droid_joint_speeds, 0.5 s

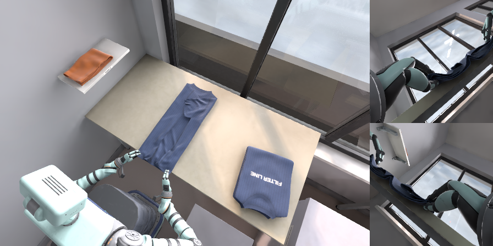R joints 32 57 -80 112 -72 -75 155, 427 -135 10, 82 44 -38, 34 17 93, 0, tips 13 31 106, 18 44 106, 4 42 106. L joints -6 17 -26 110 0 20 -2, 427 84 12, 82 -44 -37, -33 17 -93, 1, tips 13 -33 103, 18 -46 105, 4 -48 104. Torso joints 205. Base. Camera 291 -392 1151, 37 26 -89, 53 -85 -3

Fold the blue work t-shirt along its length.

[0.01, 0.08, 0.02, 0.13, 0.10, 0.08, -0.08, 1.00, 0.000, 0.000, 0.000, 0.000, 0.000, 0.000, 0.000, -0.002, -0.001, -0.01, 0.02, 0.02, 0.11, 0.07, -0.20, 0.08, 1.00, -0.001, -0.002, -0.001, -0.001, 0.002, -0.001, 0.000, 0.000, 0.000, 0.000, 0.000, 0.000, 0.000]
